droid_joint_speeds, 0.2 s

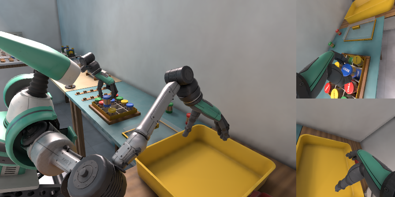R joints 141 80 -86 98 -107 96 -139, 550 -471 189, 0 0 -100, 87 -50 0, 96, tips 15 -12 123, 21 106 124, 4 106 125, -13 107 122, -28 104 102. L joints 133 67 -84 129 98 -71 25, 471 123 114, -1 0 -100, -76 65 1, 36, tips 15 -20 124, 24 -71 125, 6 -71 125, -10 -43 56, -22 -42 51. Torso joints 77. Base. Camera 81 -819 541, 53 75 -39, 83 -56 4

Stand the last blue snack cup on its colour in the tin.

[0.00, 0.00, 0.00, 0.00, 0.00, 0.00, 0.00, 0.00, 0.000, 0.000, 0.000, 0.000, 0.000, 0.000, 0.000, 0.000, 0.000, 0.000, 0.000, 0.000, 0.000, 0.000, 0.000, -0.26, 0.11, -0.13, 0.17, -0.29, 0.22, 0.03, 0.78, 0.000, 0.000, 0.000, 0.000, 0.000, 0.000, 0.000, 0.000, 0.000, 0.000, 0.000, 0.000, 0.000, 0.000, 0.000, 0.000, 0.000, 0.000, 0.00]
